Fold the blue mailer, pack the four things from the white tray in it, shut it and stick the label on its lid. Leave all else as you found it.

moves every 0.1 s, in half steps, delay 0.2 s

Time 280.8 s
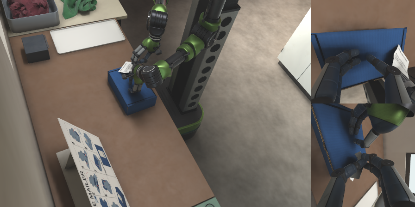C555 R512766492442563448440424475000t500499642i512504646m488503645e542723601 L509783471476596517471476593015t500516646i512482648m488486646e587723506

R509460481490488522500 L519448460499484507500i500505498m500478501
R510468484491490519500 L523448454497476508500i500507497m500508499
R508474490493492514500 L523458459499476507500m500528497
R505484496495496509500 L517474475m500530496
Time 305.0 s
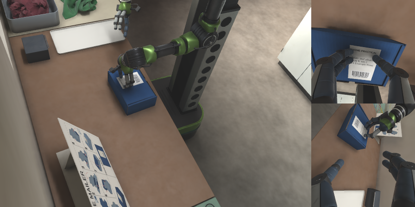C555 R493760540491553415465419453092t500445646i512554647m488554647e567719620 L500783479499600499448500585044t500531645i512469646m488469647e586723505

L584496545499538494500
L564506534500528496500
L540518521501518497500
L522526510501508497500
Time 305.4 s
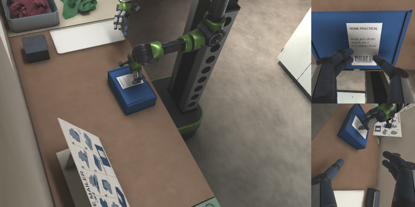C555 R493760540491553415465419453092t500445646i512554647m488554647e567719620 L512782485501600499464502593046t500532646i512470646m488470647e593723509

L511526506
L504510500
L505492496
L505476491t500500499
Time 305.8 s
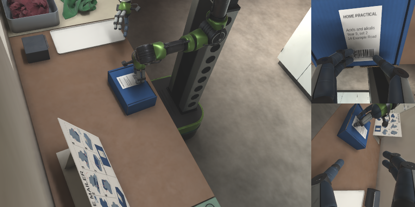C555 R493760540491553415465419453092t500445646i512554647m488554647e567719620 L516784487502600499470501595045t500531646i512469646m488470647e596723511

L502462490t500500499
L500460491
L500472496
Lt500500501
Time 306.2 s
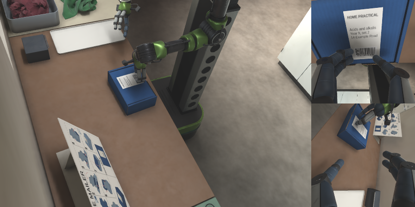C555 R493760540492553415465419453092t500445646i512554647m488554647e567719620 L516781486502600499469501595045t500532645i512470646m488470647e596723511

hold
hold
hold
L511480482t500504500i500496501m500496500
L523462459t500512500i500487501m500487500
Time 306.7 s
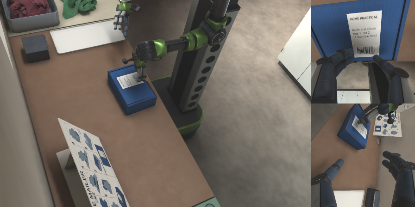C555 R493760540491553415465419453092t500445646i512554647m488554647e567719620 L516778485502600499469502595045t500532646i512470646m488470647e596723511

L535446433499496503500t500520500i500480500m500479500
L543440416497488508500t500519500i500480500m500480500
L550438398493476514500i500487499
L556438382490462522500
